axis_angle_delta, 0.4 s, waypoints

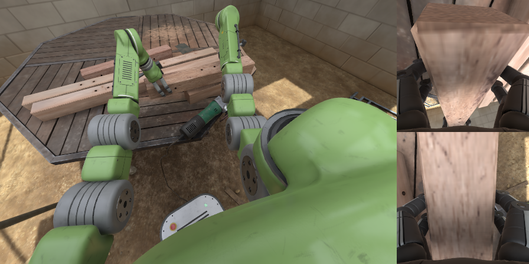R 626 -550 108, 0 -29 -96, -99 15 -5, 78, tips 18 -50 147, 18 45 147, -18 45 147, -18 -49 146. L 686 -176 115, 19 -35 -92, 97 -8 23, 83, tips 19 48 147, 18 -51 147, -18 -50 147, -18 46 147. Camera 100 -42 569, 47 -27 -84, -50 -87 0

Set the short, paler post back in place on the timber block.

right position: 0.0 0.0 3.2; rotation: 0.05 0.67 0.74 6.6; gripper: 6.4; thumb: 0.0 2.0 -0.1; index: 0.0 -3.4 -0.7; middle: 0.0 -3.4 -0.7; ring: 0.0 3.8 -0.6
left position: -3.3 0.4 2.8; rotation: 0.04 0.47 0.88 5.9; gripper: 6.8; thumb: 0.0 -1.8 0.0; index: 0.0 4.0 -0.6; middle: 0.0 3.8 -0.6; ring: 0.0 -3.2 -0.5
